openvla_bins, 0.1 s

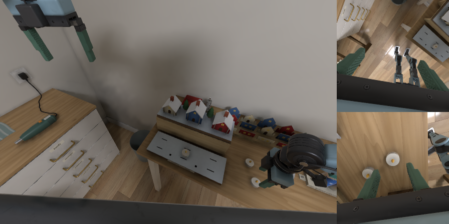R 361 246 508, -1 68 73, -43 65 -62, 56. L -266 -150 357, 0 69 73, 100 3 -3, 110. Base. Camera 1415, 0 -69 -72

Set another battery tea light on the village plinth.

129 128 128 128 128 128 129 128 128 128 128 128 128 255 128 128 128
